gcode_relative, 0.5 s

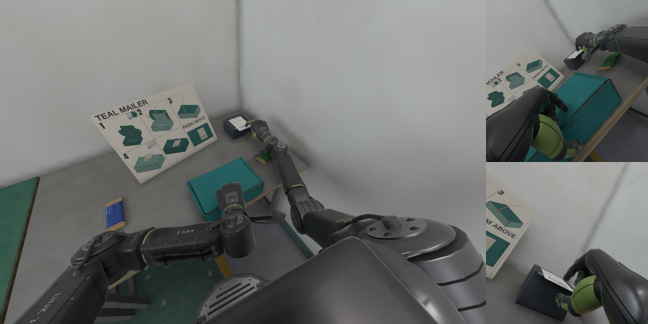R 702 -341 82, 83 16 -54, 55 -1 84, 14, tips 15 27 125, 15 67 126, 6 43 74, -10 40 66, -21 39 60. L 359 -130 80, 32 -12 -94, -92 19 -33, 36, tips 15 -13 124, 15 -84 125, 6 -43 74, -10 -42 64, -21 -39 59. Base. Camera 95 -35 576, 62 -28 -74, -42 -91 0

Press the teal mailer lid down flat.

T1 G91 G1 X0.0 Y0.0 Z0.0 A0.0 B0.0 C0.0 S13.5
T2 G91 G1 X0.2 Y-0.5 Z-5.1 A-0.1 B-0.4 C0.0 S32.6
T2 M100 (index) 1.0 3.9 -0.1
T2 M100 (ring) 0.2 1.8 1.4
